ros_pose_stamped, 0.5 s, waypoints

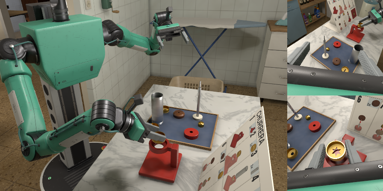R 700 -16 142, 31 77 -56, 93 -37 1, 44. L 428 365 316, 81 -44 -38, -51 -85 -10, 110. Base. Camera 1165 -476 633, -67 58 -47, 67 74 -3
right_pose: {position: {x: 0.7003, y: -0.0158, z: 0.1419}, orientation: {x: -0.730, y: -0.498, z: -0.389, w: 0.261}}
right_gripper: {position: 0.0442}
left_pose: {position: {x: 0.4277, y: 0.3647, z: 0.3162}, orientation: {x: 0.793, y: -0.250, z: 0.546, w: 0.106}}
left_gripper: {position: 0.1100}
base: {forward: 0.0000, left: 0.0000, turn_left: 0.000}

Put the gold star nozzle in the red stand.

right_pose: {position: {x: 0.7011, y: -0.0161, z: 0.1202}, orientation: {x: -0.730, y: -0.497, z: -0.389, w: 0.261}}
right_gripper: {position: 0.0345}
left_pose: {position: {x: 0.4278, y: 0.3648, z: 0.3162}, orientation: {x: 0.793, y: -0.250, z: 0.546, w: 0.106}}
base: {forward: 0.0000, left: -0.0001, turn_left: 0.000}
